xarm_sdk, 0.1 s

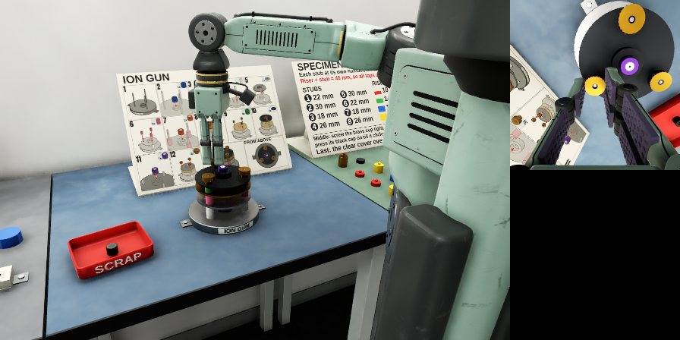R 711 127 128, 0 0 -100, -88 47 0, 22. Base. Camera -15 299 418, 86 -31 -40, -34 -94 1
arm.set_servo_cartesian([711.2, 126.5, 128.4, -180.0, -0.1, -117.8])
arm.set_gripper_position(159)
base.move(0.0, 0.0, 0.0)

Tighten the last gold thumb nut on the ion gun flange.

arm.set_servo_cartesian([711.4, 126.7, 128.6, -180.0, -0.1, -146.3])
arm.set_gripper_position(120)
base.move(-0.1, -0.2, 0.0)
